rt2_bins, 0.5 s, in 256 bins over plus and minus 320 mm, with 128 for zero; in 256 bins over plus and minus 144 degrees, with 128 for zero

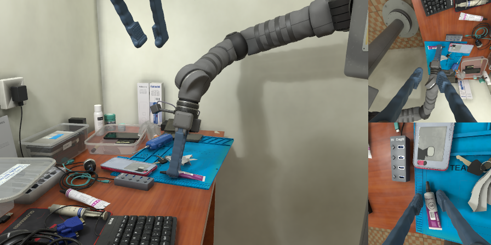R 561 -173 25, 23 20 -95, -25 -93 -25, 32. L 626 20 375, -32 -41 -85, 80 -61 -1, 32. Camera 642 593 359, -14 -96 -25, -99 14 0

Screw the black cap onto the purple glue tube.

0 128 128 136 128 128 128 190 128 128 128 128 128 128 189
